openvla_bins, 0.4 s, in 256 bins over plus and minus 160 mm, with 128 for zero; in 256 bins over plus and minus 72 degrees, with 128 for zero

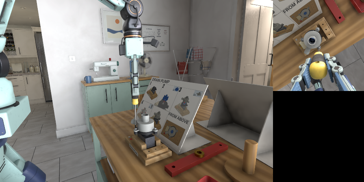R -7 -8 584, 4 98 20, 14 19 -97, 31. Base. Camera 374, -4 -98 -20

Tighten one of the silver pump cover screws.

127 129 126 131 205 144 41 128 128 128
